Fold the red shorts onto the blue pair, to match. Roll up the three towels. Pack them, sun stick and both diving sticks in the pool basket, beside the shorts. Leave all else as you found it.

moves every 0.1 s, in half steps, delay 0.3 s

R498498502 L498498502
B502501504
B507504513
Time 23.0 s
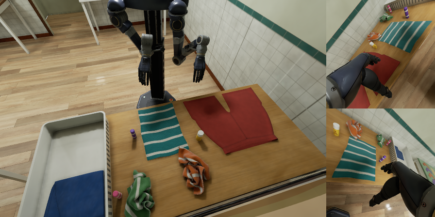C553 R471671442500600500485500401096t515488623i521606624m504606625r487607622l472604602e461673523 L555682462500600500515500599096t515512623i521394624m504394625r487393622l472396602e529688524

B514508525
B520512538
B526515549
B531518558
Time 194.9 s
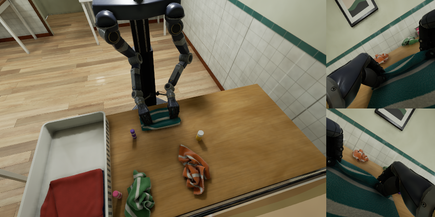C553 R473726388534573441520433429000t518534624i521550625m502548626r487547622l472549609e439678506 L511726398501573432480567571001t516467624i521451625m502452626r487453622l472451609e542682516

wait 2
Re482508500
Re465512499
Re463512498
Re465512497
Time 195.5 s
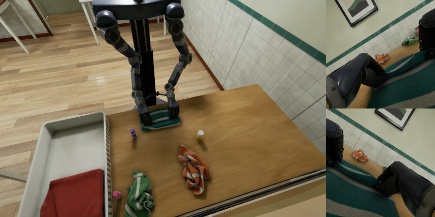C553 R473726388534573441520433429000t518534624i521550625m502548626r487547622l472549609e437679507 L511726398501573432480567572001t516467624i521451625m502452626r487453622l472451609e542682516

Re468512495
R498502500504500499500t500526489i498484493m503493495r500503500l500503501 L498500502502500502500t502473489i499515493m503506496r500497500l499497501
R497502503511500502500t498509496i500504500m501508499r499514502l498514502 L497498505509500502500t500490496i501495500m501492499r499486502l497487502
R497500503513500503500t497488500i500523501m501525500r499529501l499526501 L497496505513500503500t499511500i501475502m501475500r499475502l498474501e506496501
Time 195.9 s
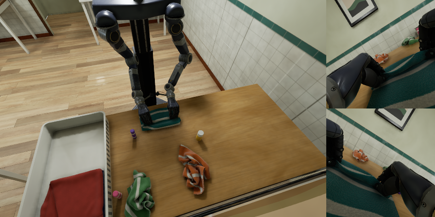C553 R473726388534573441520433429000t518534624i521550625m502548626r487547622l472549609e429681506 L510726398501573432480567572001t516467624i521451625m502452626r487453622l472451609e542682516

R498498500513500503500t496479501i500525500m501526499r499529500l501524500 L498496502513500503500t499520501i501470501m501475500r499468501l501474499
R498496500513500503500t498476502i499521499r501519499l502518498 L498496500513500503500t499523501i500476499m501483499r501480498
R498494500513500503500t499487501i499512499m501511499r501508499l502509499 L500494500513500503500t499512500i500490498m501489499l502491499
R498494498513500503500m500505500l501506499 L498494500513500503500l501495499
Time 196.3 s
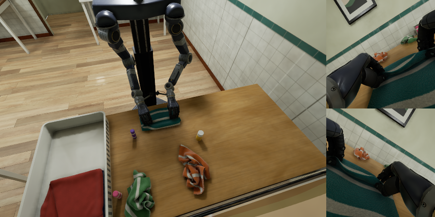C553 R473727389533578447521439424019t516531623i522563627m503565626r486568623l470568611e422683504 L510726399499578437479561576019t516470623i521436627m503435626r486434624l470432611e543682517

R500494498513500503500t500498500 L498496500513500503500m500496500
R504494499513500503500 L500496498513500503500
R504494499511500504500 L502496498511500504500
R502498500511500506500t500501500 L500496500513500503500
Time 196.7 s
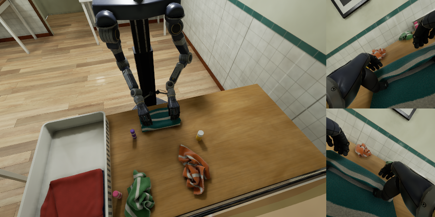C553 R472726388531584455522447418052t515513625i521580626m504580625r487580622l473582610e410685498 L510726399497584445477553582052t515487624i521420625m504420625r487419622l472418609e542682516

R500496500513498505500 L500496500513500503500
R500496500513498503500 L500498500513500501500
R500498500513500503500 L502498500513500501500
R500498498513500503500 L500498498513500503500
